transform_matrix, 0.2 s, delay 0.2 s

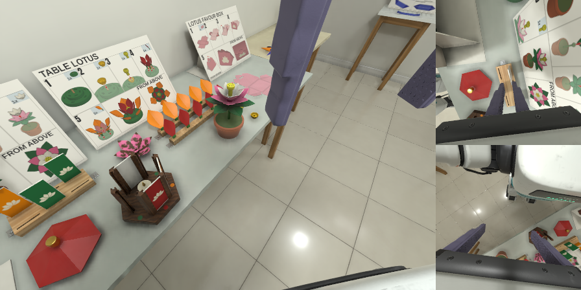R 263 -155 448, 0 0 -100, 0 100 0, 128. L 454 475 168, 0 -1 -100, 82 57 -1, 22. Base. Camera 147 -13 543, 65 -12 -75, -18 -98 0
right matrix: -1.000 0.001 -0.001 0.263 0.001 1.000 0.001 -0.155 0.001 0.001 -1.000 0.448; gripper: 0.128
left matrix: -0.575 0.818 0.000 0.454 0.818 0.575 -0.010 0.475 -0.008 -0.006 -1.000 0.168; gripper: 0.022
base: 0.000 0.000 0.000

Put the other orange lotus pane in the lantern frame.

right matrix: -1.000 0.000 0.000 0.262 0.000 1.000 0.000 -0.155 0.000 0.000 -1.000 0.449
left matrix: -0.652 0.758 0.002 0.454 0.758 0.652 0.000 0.495 -0.001 0.001 -1.000 0.168
